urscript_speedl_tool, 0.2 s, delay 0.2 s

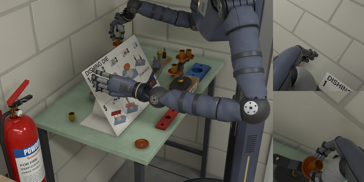R -110 815 1885, 0 100 1, -76 0 65, 28, tips 15 26 124, 24 70 125, 6 69 125, -10 40 66, -21 39 60. L -107 685 1261, -42 18 89, 88 32 35, 96, tips 15 12 123, 21 -106 124, 4 -106 125, -13 -107 122, -28 -104 102. Base. Camera 989, -1 51 86, 100 2 0

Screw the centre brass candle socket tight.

speedl(in_tool([0.000, 0.000, 0.000, 0.00, 0.00, 0.00]), a=5) # right
rq_move(244) # right
set_thumb([0.005, 0.038, -0.022]) # right
set_index([-0.003, -0.018, -0.009]) # right
set_middle([-0.001, -0.015, -0.011]) # right
set_ring([0.000, 0.000, -0.009]) # right
set_little([0.000, 0.005, -0.008]) # right
speedl(in_tool([0.000, 0.000, 0.000, 0.00, 0.00, 0.00]), a=5) # left
rq_move(0) # left
set_thumb([0.000, 0.000, 0.000]) # left
set_index([0.000, 0.000, 0.000]) # left
set_middle([0.000, 0.000, 0.000]) # left
set_ring([0.000, 0.000, 0.000]) # left
set_little([0.000, 0.000, 0.000]) # left
set_base([0.000, 0.000, 0.00])
